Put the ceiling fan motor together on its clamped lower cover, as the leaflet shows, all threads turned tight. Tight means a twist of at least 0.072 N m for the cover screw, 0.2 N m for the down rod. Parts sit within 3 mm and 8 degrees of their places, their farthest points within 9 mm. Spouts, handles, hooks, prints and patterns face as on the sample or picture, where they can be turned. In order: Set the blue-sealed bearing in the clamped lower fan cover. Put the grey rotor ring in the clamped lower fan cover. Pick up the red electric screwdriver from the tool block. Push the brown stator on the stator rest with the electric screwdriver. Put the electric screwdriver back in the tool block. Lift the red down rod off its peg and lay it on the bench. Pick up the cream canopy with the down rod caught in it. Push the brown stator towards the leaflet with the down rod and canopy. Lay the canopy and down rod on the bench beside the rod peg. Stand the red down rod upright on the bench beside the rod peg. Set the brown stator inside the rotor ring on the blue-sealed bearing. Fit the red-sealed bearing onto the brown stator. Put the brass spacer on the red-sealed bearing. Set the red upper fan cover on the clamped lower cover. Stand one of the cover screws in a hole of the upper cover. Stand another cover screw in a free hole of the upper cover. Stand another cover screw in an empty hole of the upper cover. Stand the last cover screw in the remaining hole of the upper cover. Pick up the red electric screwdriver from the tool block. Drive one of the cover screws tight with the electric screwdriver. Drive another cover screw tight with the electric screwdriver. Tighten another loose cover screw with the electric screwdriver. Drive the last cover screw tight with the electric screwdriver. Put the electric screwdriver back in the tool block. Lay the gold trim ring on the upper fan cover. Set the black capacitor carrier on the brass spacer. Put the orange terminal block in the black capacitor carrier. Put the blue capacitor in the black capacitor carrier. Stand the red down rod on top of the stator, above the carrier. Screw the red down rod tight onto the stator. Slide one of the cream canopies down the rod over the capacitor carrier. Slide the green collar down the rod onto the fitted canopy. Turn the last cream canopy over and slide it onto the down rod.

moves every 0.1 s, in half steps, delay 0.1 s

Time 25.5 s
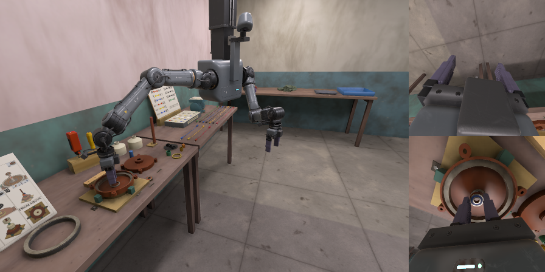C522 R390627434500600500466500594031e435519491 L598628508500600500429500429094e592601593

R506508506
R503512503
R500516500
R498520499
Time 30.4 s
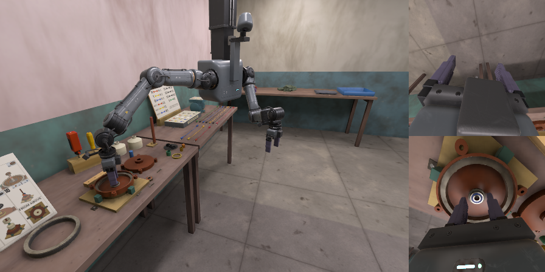C522 R391628434500600500466500594045e435520491 L598629508500600500429500429094e592602593

Re501502503 L500516500e500516500
Re501504503 L500520500e500520500
Re501504503 L500524500e500524500
Re501506504 L500526500e500526500
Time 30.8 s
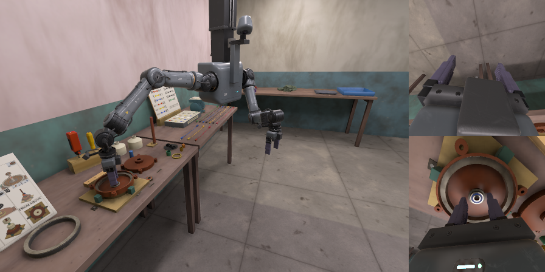C522 R391628434500600500466500594045e435520492 L598633508500600500429500429094e592606593

R500498500e501506504 L500528500e500530500
Re503508505 L500530500e500532500
Re503510505 L500534500e500534500
Re505510506 L500536500e500536500
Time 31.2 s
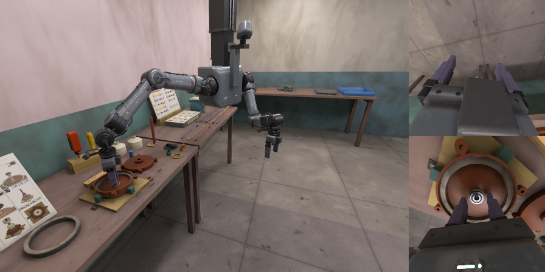C522 R391628434500600500467500594045e435522493 L598640508500600500429500429094e592613593

Re505510506 L500538500e500538500
Re505512506 L500538500e500540500
Re506514506 L500540500e500540500
Re506516506 L500542500e500540500
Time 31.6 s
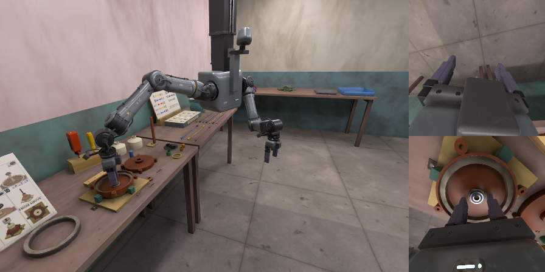C522 R391628434500600500466500594045e437525494 L598648508500600500429500429094e592622593

Re506516506 L500544500e500540500
Re506516506 L500544500e499542502
Re506518506 L500544500e499542502
Re506518506 L500546500e499542502
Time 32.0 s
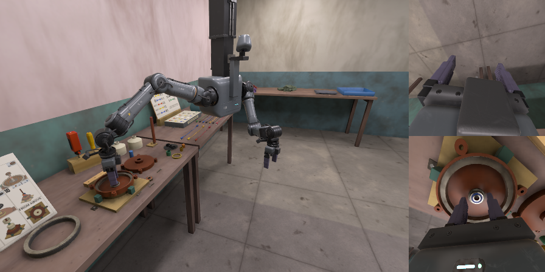C522 R391628434500600500467500594045e438528496 L598658508500600500429500429094e592631593

Re508518507 L500546500e499542502
Re509518505 L500544500e500542500
Re509520505 L500540500e500542500
Re508522507 L500540500e500542500
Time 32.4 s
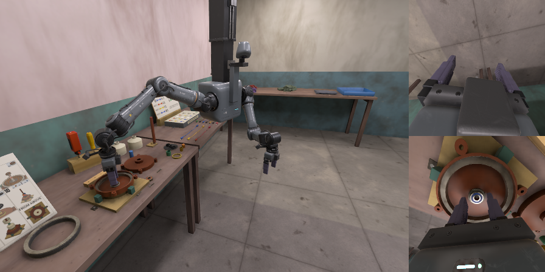C522 R391628434500600500467500594045e440532497 L598668508500600500429500429094e592641593

Re509522505 L500542500e500542500
Re509522505 L500542500e500542500
Re509524505 L500540500e500540500
Re509524505 L500538500e500540500
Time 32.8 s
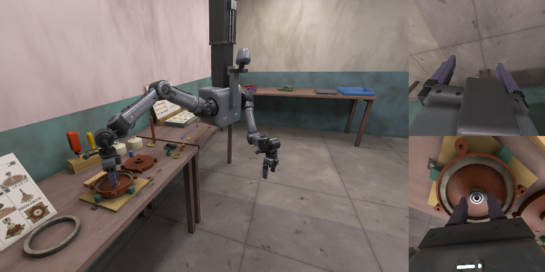C522 R391628434500600500466500594045e442537498 L598677508500600500429500429094e592650593

Re509524505 L500536500e501540498
Re509526505 L500534500e503540499
Re510526503 L500532500e503538499
R500502500e508522502 L500528500e501534498
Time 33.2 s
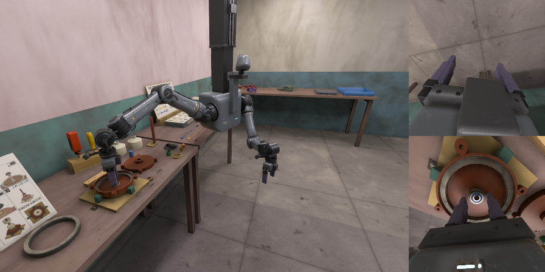C522 R391628434500600500466500594045e444543499 L598685508500600500429500429094e592659593

Re506518502 L500526500e500528500
Re506516502 L500524500e500522500
Re504514501 L500522500e500520500
Re504514501 L500518500e500518500
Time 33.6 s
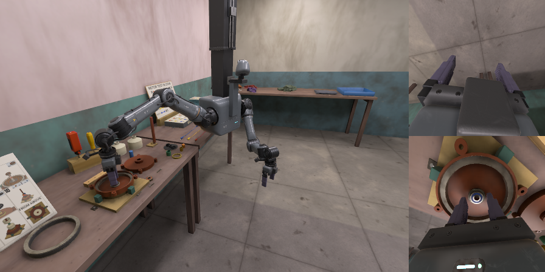C522 R391628434500600500466500594045e445546500 L598691508500600500429500429094e592664593

L500514500e500514500
L500510500e500510500
L500508500e500506500
hold
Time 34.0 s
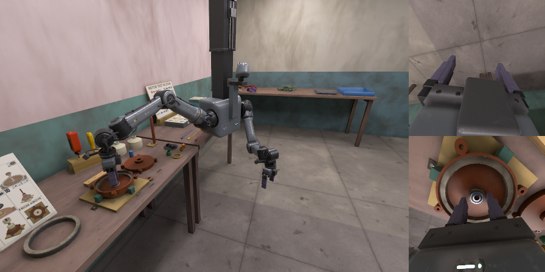C522 R391628434500600500466500594045e445548500 L598694508500600500429500429094e593666593

hold
R500500500500498500490
R499488497495494503500
R497470495487490506500
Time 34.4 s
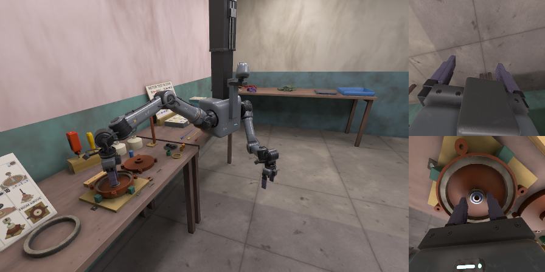C522 R391628434500600500465500594045e446547501 L598694508500600500429500429094e593666593

R495450488480486510500
R495440475477482514500
R491454455476480516500
R490476434476480516500
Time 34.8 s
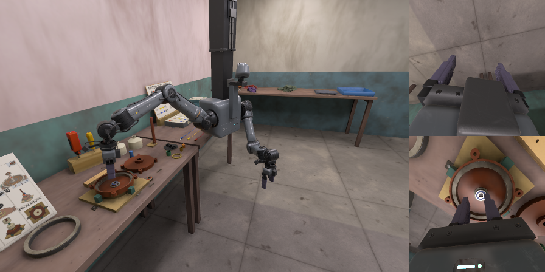C522 R389617430492598484454511588035e446540508 L598694508500600500429500429094e593666593

R488498425477482518500
R487510422477482518500
R486516424477480518500
R484514424477480520500
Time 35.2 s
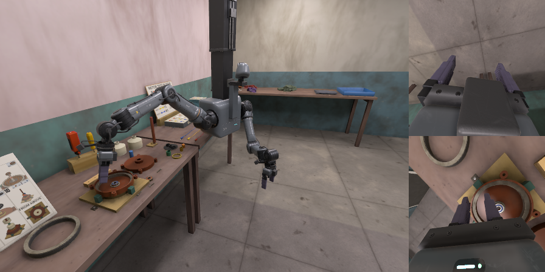C522 R387617414483592466440518578035e445545504 L598694508500600500429500429094e593666593

R486516424478482522500
R487516422478484522500
R487514422478484522500
R486514424478484524500
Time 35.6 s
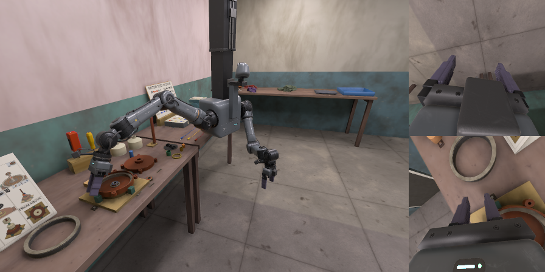C522 R384620397475582449427518566035e443552498 L598694508500600500429500429094e593666593

R486514424479484525500
R486514424479484525500
R489514423479486527500
R488514425481488527500
